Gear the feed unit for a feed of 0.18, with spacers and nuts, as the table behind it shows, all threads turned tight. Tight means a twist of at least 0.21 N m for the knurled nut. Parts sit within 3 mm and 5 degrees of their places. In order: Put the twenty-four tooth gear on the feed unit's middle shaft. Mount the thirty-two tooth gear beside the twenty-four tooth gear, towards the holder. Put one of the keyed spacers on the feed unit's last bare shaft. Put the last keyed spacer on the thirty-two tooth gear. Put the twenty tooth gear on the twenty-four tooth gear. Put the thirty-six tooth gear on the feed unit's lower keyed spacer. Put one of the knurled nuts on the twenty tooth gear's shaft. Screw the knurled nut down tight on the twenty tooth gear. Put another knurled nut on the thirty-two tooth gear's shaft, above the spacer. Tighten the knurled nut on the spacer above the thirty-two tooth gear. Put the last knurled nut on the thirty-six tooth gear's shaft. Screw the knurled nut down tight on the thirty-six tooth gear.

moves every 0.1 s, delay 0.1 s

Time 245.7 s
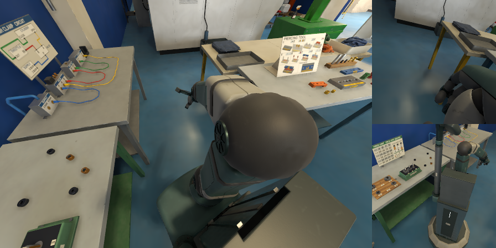C552 R505622380465593513536500593020t517522607i517571607m506543574e523534266

B522501589
B522501591
B523502591
B523502591
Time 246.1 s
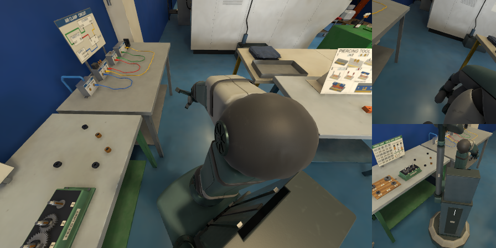C552 R505622380465593513536500593020t517522607i517571607m506543574e523534266

B522502588
B521502585
B521502582
B520502577
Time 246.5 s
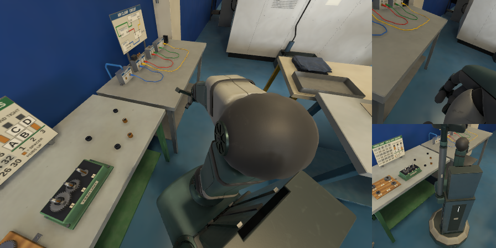C552 R505622380465593513536500593020t517522607i517571607m506543574e523534266

B519501573
B518501568
B516501563
B514501558
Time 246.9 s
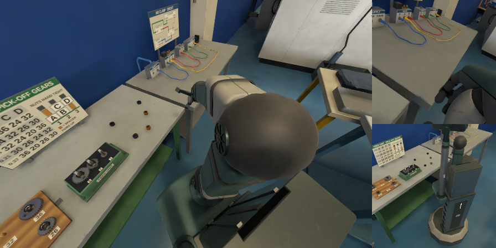C552 R505622380465593513536500593020t517522607i517571607m506543574e523534266

B513501550
B512501542
R500500501 B510501535
B507501528
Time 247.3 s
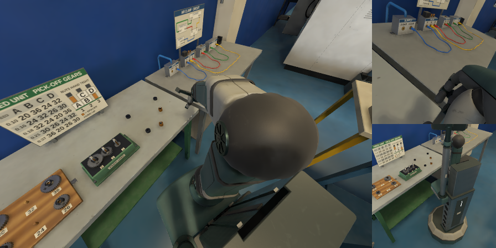C552 R505622380465593513536500593020t517522607i517571607m506543574e523534266

B505501520
R501500500 B503500512
R501500500
hold
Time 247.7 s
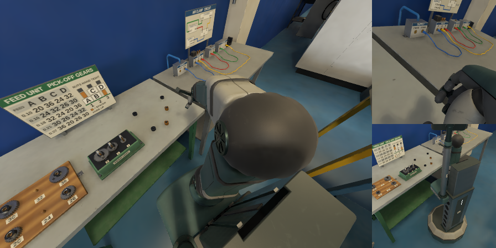C552 R505622380466593513537500593020t517522607i517571607m506543574e523534267

hold
hold
hold
R497503503499498499500
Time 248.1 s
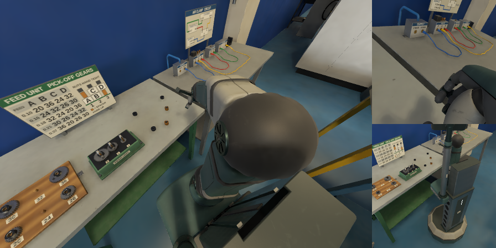C552 R505622380466593513537500593020t517522607i517571607m506543574e522534267

R492506507499495497500
R487510513499491495500
R483513515498488493500
R480515517498486492500
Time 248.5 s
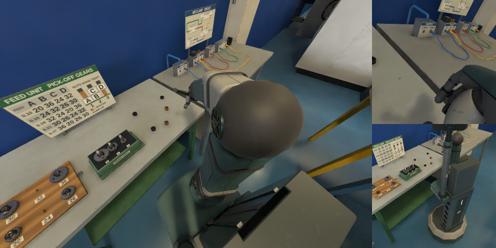C552 R502626384470595509527500596020t517522607i517571607m506543574e522533273

R478515517499485492500
R477515517499484491500
R477515516500484491500
R476515515500485492500
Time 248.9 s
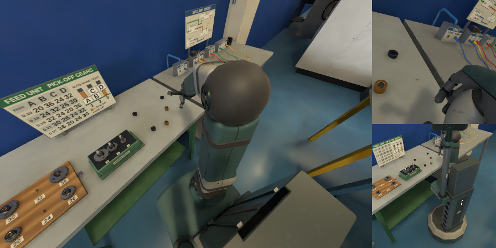C552 R493632391482598500505500600020t517522607i517571607m506543574e520534287

R476515514501485492500
R476515513501485492500
R476514513502484492500
R476514512502484492500
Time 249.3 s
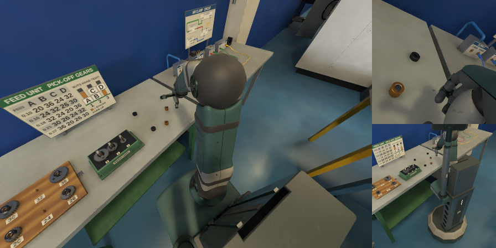C552 R484639397494600498482500598020t517522607i517571607m506543574e516536298

R476514511503485493500
R477513511503486493500
R478512509503487494500
R482509507503489495500
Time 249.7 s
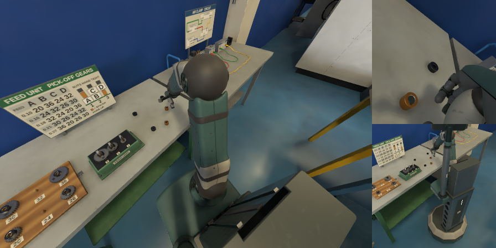C552 R475645402505600502460500592020t517522607i517571607m506543574e511540308

R488506505502493497500
R493503502501497499500
R497501500
R499500499500500500500
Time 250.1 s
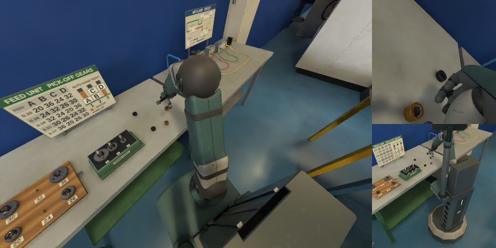C552 R470647404509599505452500588020t517522607i517571607m506543574e508542311

hold
R499501500
R496507499500499500500
R492513499500498500500
R493516500
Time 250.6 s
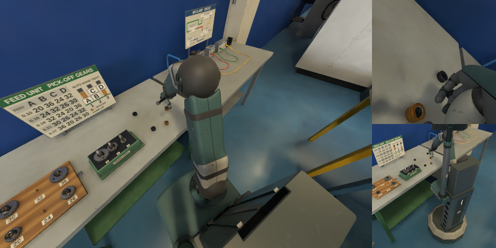C552 R469648404509599505451500587020t517522607i517571607m506543574e508543312

R497515501
R500513501
R501510501
R501506500
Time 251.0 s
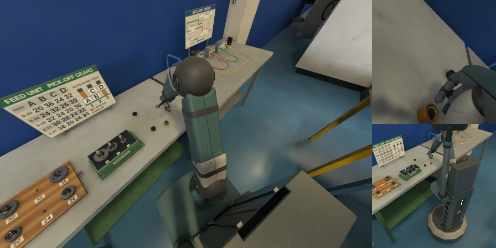C552 R468655404509599505450500587020t517522607i517571607m506543574e506545316

R500502500
hold
Rt500505500i500495500
hold
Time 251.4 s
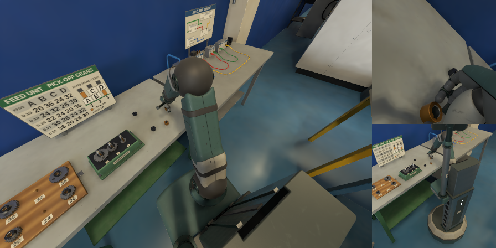C552 R468656404509599505451500587020t517522607i517571607m506543574e505545317

Ri500495500
Ri501495500
Rt500502500i500498500
Rt500499499
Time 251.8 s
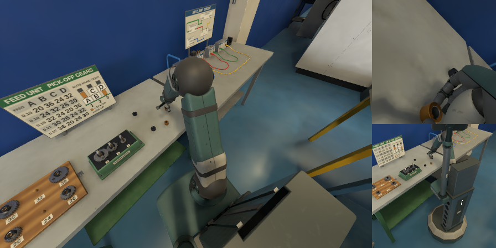C552 R468656404509599505451500587013t517526607i517566608m506543574e505545317

Rt500502498i500497498m500500498
Rt501504497i501494497m500500497
Rt501505498m500500497
R500500500499503502500t501506499i501493498m500500497
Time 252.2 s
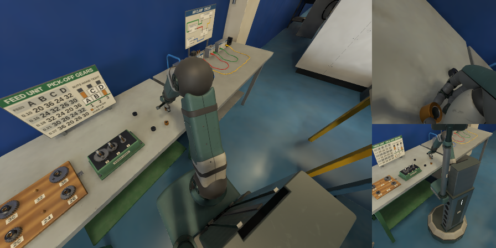C552 R468656404509599505451500587012t517527606i518565607m506543572e505545317

R501500500498507504500i501492498m500500497
R501500500497510506500t500506498m500500497
R501501500496512508500m500500497
R501501500497513509500
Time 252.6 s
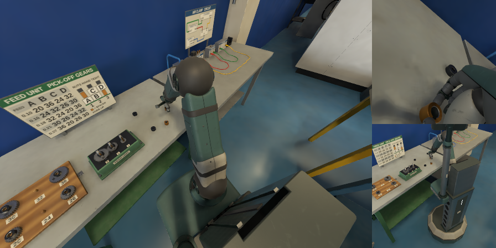C552 R468656404502600501460500592012t517527607i517565608m506544568e506545317

R501501500497513509500m500500497
R501501500497513509500
R501502500498513509500
R501501500498513509500i501492496m500501498
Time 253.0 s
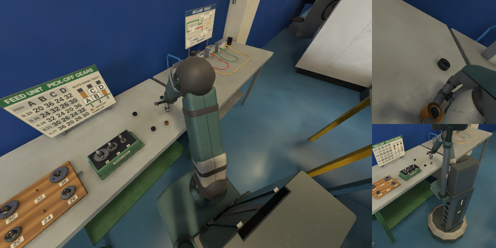C552 R468656404489599498479500598012t517528607i517565608m506544565e506545317

R501501499498513510500
R500501499499513510500
R500501499500512510500
R501501500500510508500
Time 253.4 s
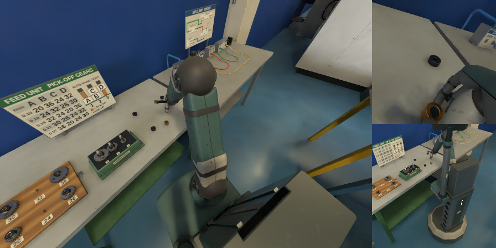C552 R467656404474597499498500600012t517528607i517565608m506545563e507545316

R501501500500508507500
hold
hold
R500501500500500500500
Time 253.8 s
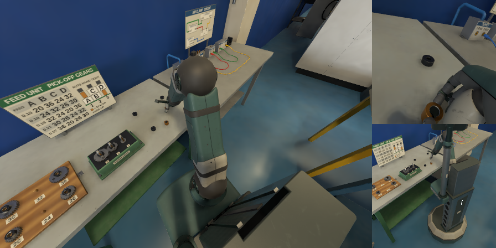C552 R467656404466594502508500600012t517528607i517565608m506545563e507545316

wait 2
R500497500
R499492500
R499484500t500505498i502493497m500501499
R498477499t500502499i501495498
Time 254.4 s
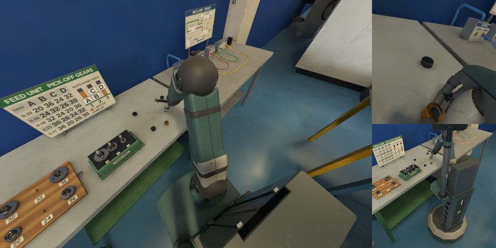C552 R467654404466594502508500600012t517528607i517565608m506545563e508544315

R492470494500498500500i501496498m500500501
R483465487500496500500
R474468479500493500500i500495498
R469474473500492500500t500503499i501494498
